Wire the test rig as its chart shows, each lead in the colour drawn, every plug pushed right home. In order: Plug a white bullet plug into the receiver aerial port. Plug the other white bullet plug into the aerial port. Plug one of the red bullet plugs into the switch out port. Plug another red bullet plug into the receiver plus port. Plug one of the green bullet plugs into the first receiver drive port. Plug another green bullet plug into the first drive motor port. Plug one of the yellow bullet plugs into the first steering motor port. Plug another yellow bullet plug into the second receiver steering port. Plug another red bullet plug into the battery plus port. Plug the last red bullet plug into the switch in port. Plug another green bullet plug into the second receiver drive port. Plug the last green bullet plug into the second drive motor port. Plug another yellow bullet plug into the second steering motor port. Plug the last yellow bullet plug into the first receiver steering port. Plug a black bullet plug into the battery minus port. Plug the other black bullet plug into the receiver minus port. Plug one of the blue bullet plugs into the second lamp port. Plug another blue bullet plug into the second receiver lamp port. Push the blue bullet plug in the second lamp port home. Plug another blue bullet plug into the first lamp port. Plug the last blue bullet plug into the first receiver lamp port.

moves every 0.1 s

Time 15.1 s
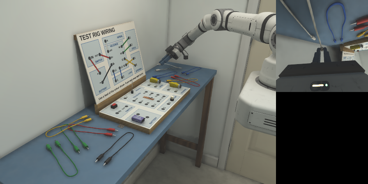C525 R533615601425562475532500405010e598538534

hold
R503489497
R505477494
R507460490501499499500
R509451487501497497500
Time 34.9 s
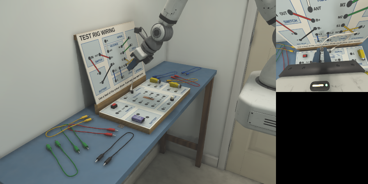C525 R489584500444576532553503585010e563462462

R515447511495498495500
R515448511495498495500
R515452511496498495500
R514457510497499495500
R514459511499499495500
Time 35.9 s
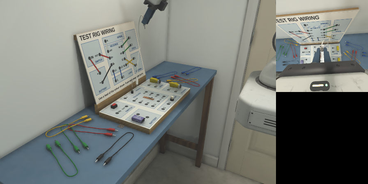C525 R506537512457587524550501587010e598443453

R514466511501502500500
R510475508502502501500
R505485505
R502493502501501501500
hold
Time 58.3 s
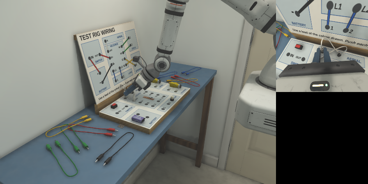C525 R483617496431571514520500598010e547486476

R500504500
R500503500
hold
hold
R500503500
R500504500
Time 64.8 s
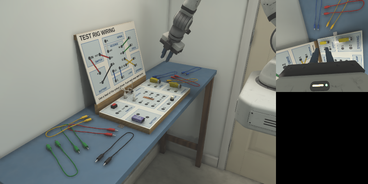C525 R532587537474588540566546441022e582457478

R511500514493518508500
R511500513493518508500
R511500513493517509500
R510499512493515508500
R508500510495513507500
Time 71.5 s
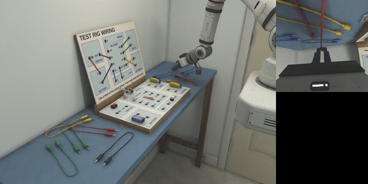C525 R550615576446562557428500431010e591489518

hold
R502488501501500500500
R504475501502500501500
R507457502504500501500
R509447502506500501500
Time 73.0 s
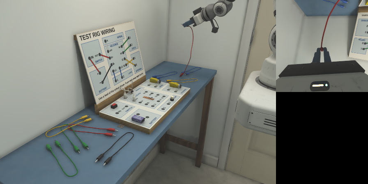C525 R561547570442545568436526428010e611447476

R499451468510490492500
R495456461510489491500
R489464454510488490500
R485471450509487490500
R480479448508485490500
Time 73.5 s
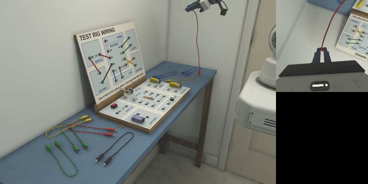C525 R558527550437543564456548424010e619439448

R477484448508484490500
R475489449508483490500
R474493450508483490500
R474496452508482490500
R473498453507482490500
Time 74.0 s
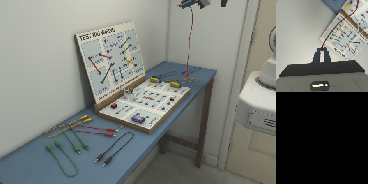C525 R546521525428547552488564424010e627439431

R473499454507482491500
R473500455508482491500
R474501456508482492500
R473501457508482492500
R473502458508482493500
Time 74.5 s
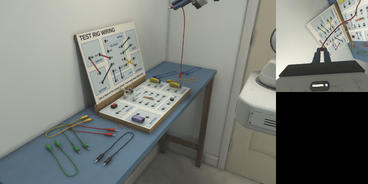C525 R532521503423553536520574435010e633439427

R473503459508482493500
R474504459509482493500
R473504459509482493500
R473505459509482494500
R473505459509483494500
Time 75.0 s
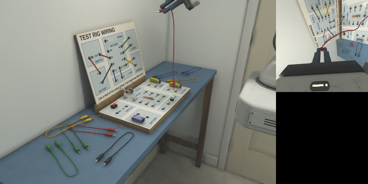C525 R519523483421558521546578457010e633439431

R473506459510483494500
R473506459510482495500
R472506459510482495500
R471506458511483496500
R471507458512483496500
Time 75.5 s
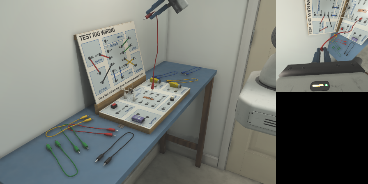C525 R505526463423563509561578488010e626438436

R471508457512483497500
R470508457512483497500
R471508458512484498500
R476506466509487499500
R483504476506491499500
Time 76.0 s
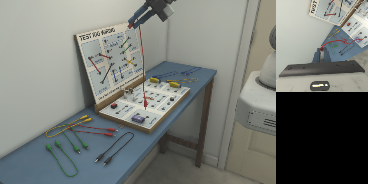C525 R490530443424565501564574521010e612439438

R488503482505493500500
R488503483505494500500
R487505482506494500500
R480507474508491500500
R473510463511487500500
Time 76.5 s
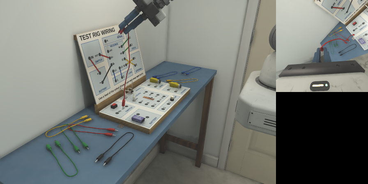C525 R483533433424566499561571536010e603440436

R466513455513485501500
R465515453514485502500
R465515454514486503500
R465516455513487504500
R464520457513487504500
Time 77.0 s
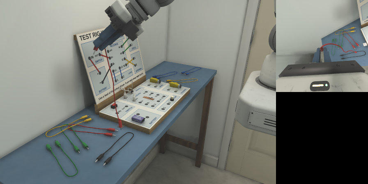C525 R466541411423564496547560565010e583447429

R464525460513488504500
R468533470513490503500
R473541482513491501500
R485545504514494499500
R498545525514496498500
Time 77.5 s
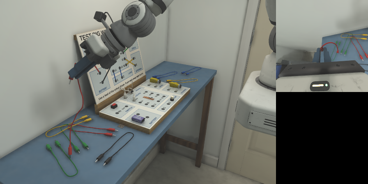C525 R451559399423563497533543584010e564460420

R511540541514498497500
R517535548513499497500
R520530550513499496500
R523528551512500495500
R524525552510501495500
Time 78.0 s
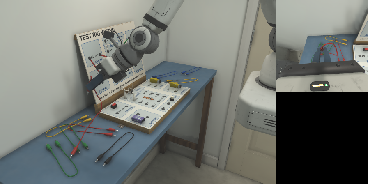C525 R459576422427567510532522592010e558463426

R525524552509502495500
R525523552507503495500
R525522552506504495500
R525521552505505495500
R525520552505505495500
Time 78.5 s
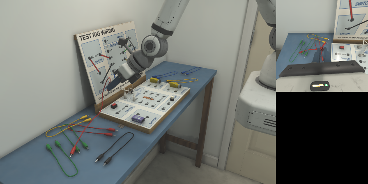C525 R472587447433571521538508592010e556464436

R526521552504507495500
R526522552502508495500
R523525551501509494500
R520529547500509494500
R513535533500506496500
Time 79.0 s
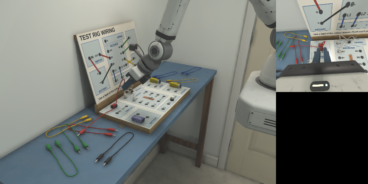C525 R484599472444577531550501587010e552469448

R505538515500503498500
R500533503
R498524499
R499512499
hold
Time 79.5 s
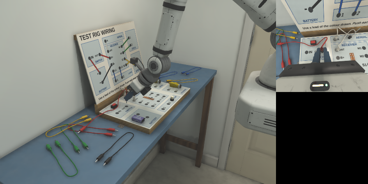C525 R485614476446578533552500585010e544479452

hold
hold
R501500500
R501501500
R500502500
R500504500
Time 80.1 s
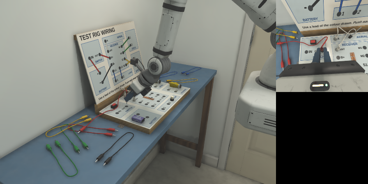C525 R485614476446578533552500585010e543479452

R500506500
R500507500
R500505500
R500504500
R500504500
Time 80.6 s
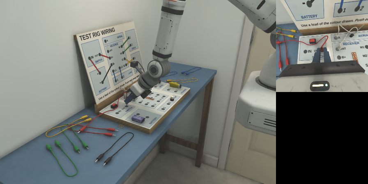C525 R485617476446578533552500585010e542482452

R500504500
hold
hold
hold
R501504500
R501508499
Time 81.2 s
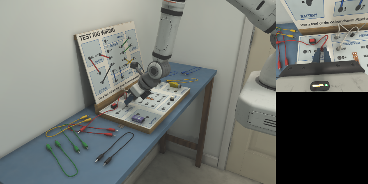C525 R485618476446577533552500585010e541483452

R500511499500500499500
R501511499
R501509500
hold
R501501500
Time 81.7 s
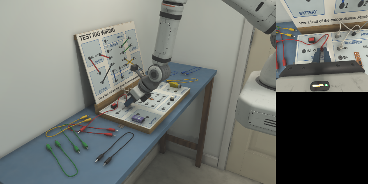C525 R485621476445577533552500585010e539485452

R501498500
R501497500
hold
hold
R501497499501500500514
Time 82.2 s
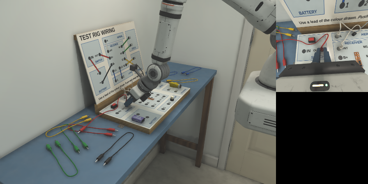C525 R485621476446578533552500586010e540485452

R501497499501500500511
hold
hold
hold
hold
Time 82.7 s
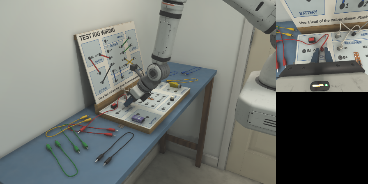C525 R485620476446578533552499586021e540485452

R501498500
hold
R503495499
R510488494
R518476489
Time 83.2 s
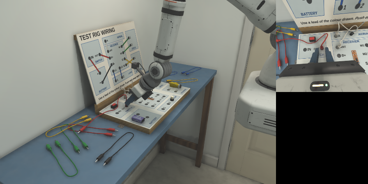C525 R488617475447578533552499586021e541482451

R524465485
R524455485498502502500
R518450488494505505500
R509455493491508506500
R501469496490508504500
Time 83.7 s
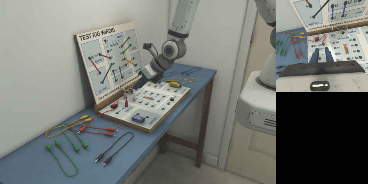C525 R496595469444577531558510581021e557463446

R497481497491507503500
R495485498492507503500
R494483497490508503500
R490480495487510504500
R485482492485512504500
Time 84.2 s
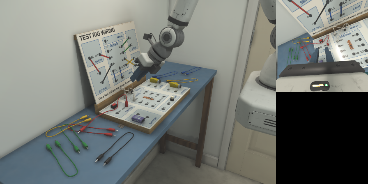C525 R493587467443579525568527568021e565457446

R481485490483513503500
R478489488483512502500
R477492488483512501500
R478495489485511501500
R482497491487509500500
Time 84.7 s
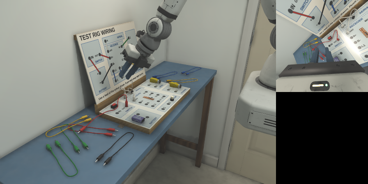C525 R482582462445582514579545543021e566457445

R486498492490507500500
R487497493491506499500
R489498494493506499500
R491499496495505499500
R494499496496503500500
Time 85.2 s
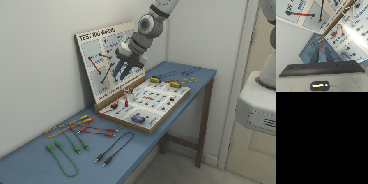C525 R477582459447584509583549529021e564458446

R494499495496502500500
R494499496496503499500
R492499496495504499500
R489499495494506498500
R487499493493507498500
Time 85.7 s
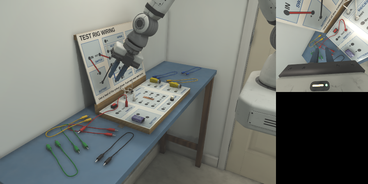C525 R472582457449586504585550518021e562460446

R487500493493507497500
R487500493492507498500
R487501493492507498500
R487501493492507498500
R487502493492507497500
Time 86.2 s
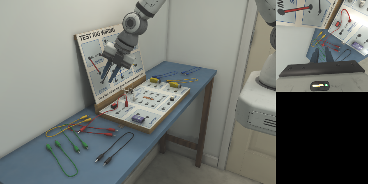C525 R466582454453588499588547501021e558463445

R487503493492507497500
R487503493493507497500
R488504493493507497500
R488505493493507496500
R489506494493507496500
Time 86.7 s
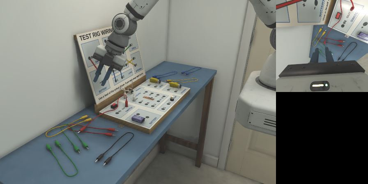C525 R460584450458590493590541484021e553468446

R488507494493507496500
R489507494493507496500
R491509494494507495500
R492510495494507495500
R492510495494508495500
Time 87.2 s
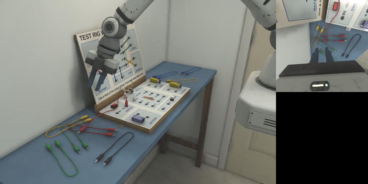C525 R455589448464592488590531469021e547474446

R490514495493510493500
R489518495491512491500
R491521495492512491500
R494519497494510492500
R496516497495508493500
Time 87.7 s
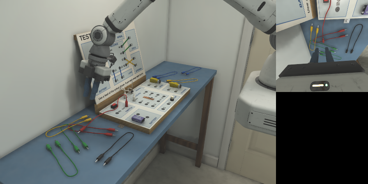C525 R450598446474595483585514450021e539484447

R496516497495508494500
R494523497495508493500
R494531497496508492500
R495531497497506494500
R496523497498503497500
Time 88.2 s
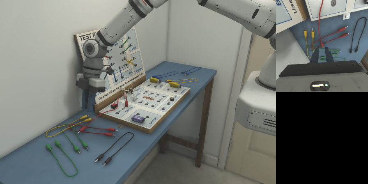C525 R448610444483596478579500439021e532497448

R498512498
hold
hold
hold
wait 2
R500491500498502502509
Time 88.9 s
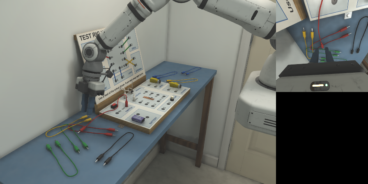C525 R447613444483596478579500439021e531500448

R499484499495504504500
R496485495491506507500
R494494491488507509500
R491503490488508510500
R492507491490507510500
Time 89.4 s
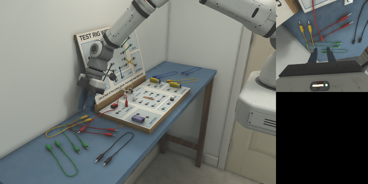C525 R444609441467588466571499430030e533496450

R494510492491506509500
R495511494492506509500
R496511496493506508500
R498511496493505508500
R499511497493505508500
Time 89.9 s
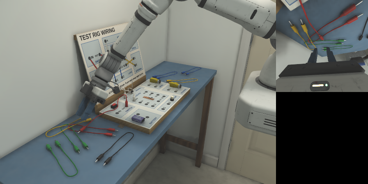C525 R443614438451577459565500424030e532499452

R499513499493505508500
R499518501495504506500
R499523501497503505500
R500522500
R500519499
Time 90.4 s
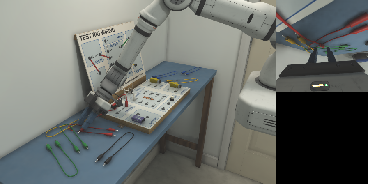C525 R442624438443570457560500420030e529507453

R500513500
R500509500499500500500
hold
hold
hold
R500500500
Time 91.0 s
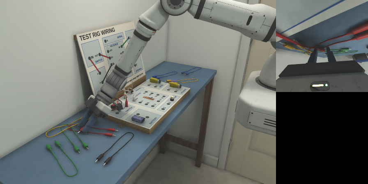C525 R442627438443570456560500420030e528510454

hold
R500500500500500500469
hold
hold
hold
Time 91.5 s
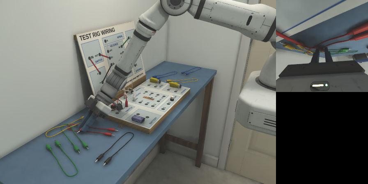C525 R442627438443570456560500420013e528510454

hold
hold
hold
hold
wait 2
R500498500
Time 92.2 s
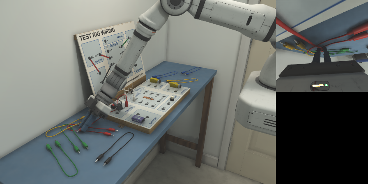C525 R442627438443570456560500420010e528510454

R500494500
R501487500
R501480500
R501475500
R500472500
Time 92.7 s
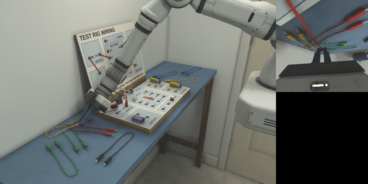C525 R442619438443570457560500420010e530505453

R500478500
R500488499
hold
hold
hold
R502488502501500501500
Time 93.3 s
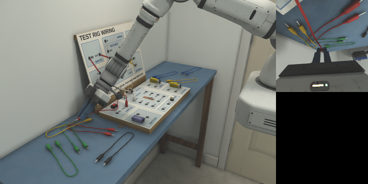C525 R442615438443570456560500420010e532500453

R504477504503499502500
R505471504506497503500
R505473504508496503500
R504475503509495502500
R504474503509495502500
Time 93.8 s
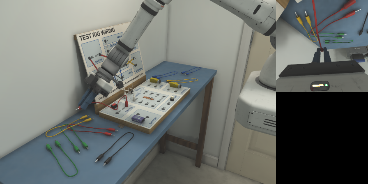C525 R444603439442571461564510424010e537489452

R504478503509495503500
R503482503509494503500
R503485502509494502500
R502484502510495502500
R503485502510495503500
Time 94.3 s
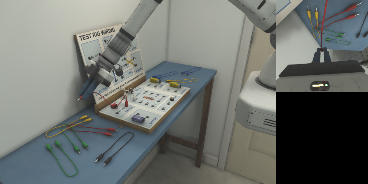C525 R446593441442575467570525433010e542481450

R503487502509495503500
R503488502509495502500
R503488503509495502500
R504488503510495502500
R505488504509495502500
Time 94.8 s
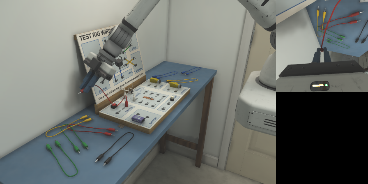C525 R447587442442577474574538445010e546475448

R505488504509495502500
R505488504509495502500
R506489505510495502500
R507489505510495502500
R507490506510495502500
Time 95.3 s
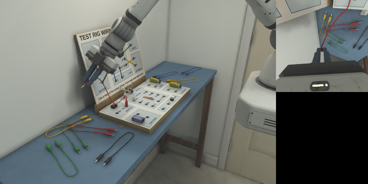C525 R450581444441579482577548458010e551470446

R507490506510495501500
R508491506510495501500
R508492507510495501500
R509492507509495501500
R510493508509496501500
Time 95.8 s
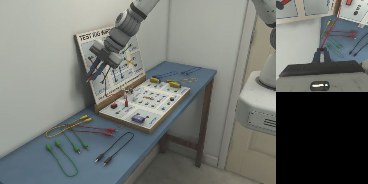C525 R454577448441580490579556474010e555465445

R510493508510496501500
R511496509510495500500
R510496509510495500500
R511496510510495500500
R512497509510495500500
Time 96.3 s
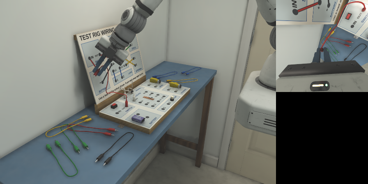C525 R459574452441580499580559491010e559461444

R512498509510495500500
R512499510510495500500
R511499509509496500500
R509499507507497500500
R506500504504498500500
